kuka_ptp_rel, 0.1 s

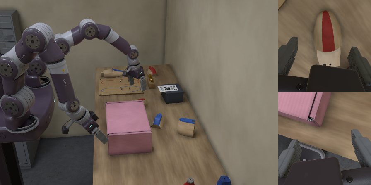R joints 16 4 31 134 -59 -25 17, 370 -191 159, 46 25 -85, 47 -88 0, 94. L joints 11 56 -2 77 -6 40 29, 592 311 128, 15 10 -98, 59 -81 1, 94. Torso joints 718. Base. Camera 421 -1293 949, 10 88 -47, 99 -11 0

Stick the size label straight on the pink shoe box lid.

L: PTP_REL {A1 0.61, A2 0.10, A3 0.95, A4 0.65, A5 -1.67, A6 -5.92, A7 -6.94}
